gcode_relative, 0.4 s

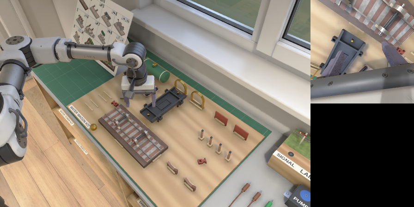R 674 -11 98, -1 0 -100, -61 79 0, 86. Base. Camera 236 -476 817, 49 44 -75, 62 -78 -5

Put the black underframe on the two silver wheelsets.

G91 G1 X38.8 Y-18.1 Z-3.0 A-0.1 B-0.1 C-16.1 S86.3
